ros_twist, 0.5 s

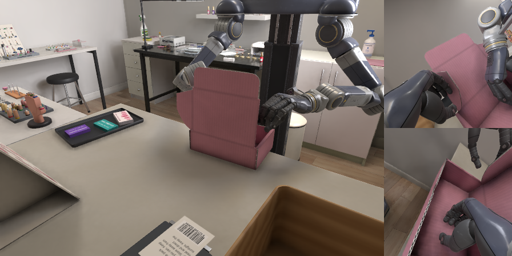R 509 -63 799, -7 -11 -99, 29 95 -12, 24, tips 15 27 124, 21 65 125, 4 66 125, -13 68 122, -27 69 109. L 550 92 909, 63 -44 -64, -53 37 -77, 25, tips 15 -27 124, 21 -66 125, 4 -68 125, -12 -68 121, -28 -70 109. Base. Camera 1247 236 1242, -78 -43 -45, -47 88 -2

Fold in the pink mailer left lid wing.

right_twist: {linear: {x: 0.000, y: -0.002, z: -0.001}, angular: {x: 0.00, y: 0.00, z: 0.00}}
right_gripper: {position: 0.030}
right_thumb: {thumb_x: 0.000, thumb_y: 0.000, thumb_z: 0.000}
right_index: {index_x: 0.000, index_y: 0.003, index_z: -0.001}
right_middle: {middle_x: -0.002, middle_y: 0.001, middle_z: 0.001}
right_ring: {ring_x: 0.000, ring_y: 0.000, ring_z: 0.000}
right_little: {little_x: 0.000, little_y: 0.000, little_z: 0.000}
left_twist: {linear: {x: 0.022, y: -0.066, z: -0.001}, angular: {x: 0.00, y: 0.00, z: 0.49}}
left_gripper: {position: 0.027}
left_thumb: {thumb_x: 0.000, thumb_y: 0.000, thumb_z: 0.000}
left_index: {index_x: 0.001, index_y: -0.002, index_z: -0.001}
left_middle: {middle_x: 0.000, middle_y: 0.000, middle_z: 0.000}
left_ring: {ring_x: 0.000, ring_y: 0.000, ring_z: 0.000}
left_little: {little_x: 0.000, little_y: 0.000, little_z: 0.000}
cmd_vel: {linear: {x: 0.000, y: 0.000}, angular: {z: 0.000}}
